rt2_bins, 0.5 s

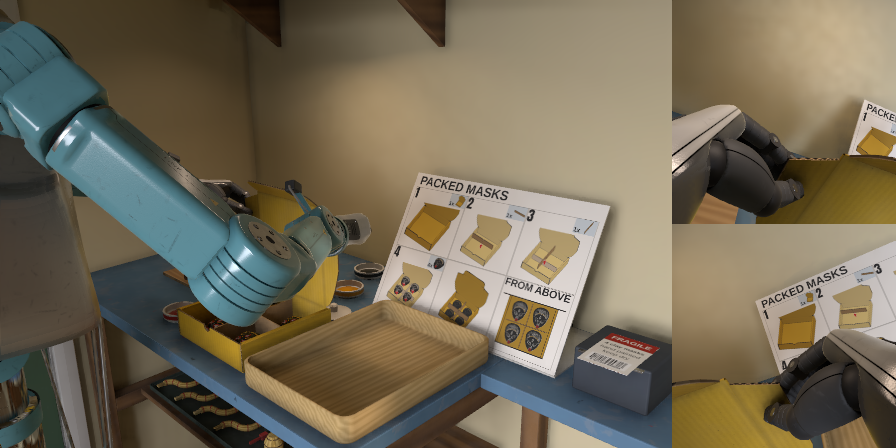R 565 -134 209, 31 85 -42, 94 -34 0, 0, tips 15 38 124, 23 50 125, 6 53 125. L 567 126 208, 31 -85 -42, -94 -34 0, 0, tips 15 -38 124, 23 -51 125, 5 -53 125. Base. Camera -192 -974 571, 64 71 -29, 73 -68 -3

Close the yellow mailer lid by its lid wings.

0 116 131 126 127 127 74 255 128 128 128 128 128 128 128 128 128 115 125 127 129 128 181 255 128 128 128 128 128 128 128 128 128 128 128 128
